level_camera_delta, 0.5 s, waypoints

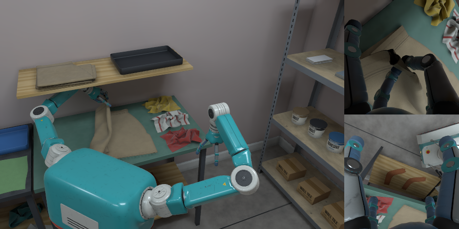R 189 849 984, -1 100 0, -100 -1 -1, 126, tips 0 -73 123, 72 0 123, 0 72 123, -72 0 123. L -413 932 1582, 61 72 33, 65 -69 31, 0, tips 0 8 121, 75 0 122, 0 -5 119, -75 0 122. Base. Camera 1858, 0 55 83, 100 0 0

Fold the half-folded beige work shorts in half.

R500500500t500500500m500500500 L468485488504476491500t500489493i501500499m500514491r499500500 B500500500
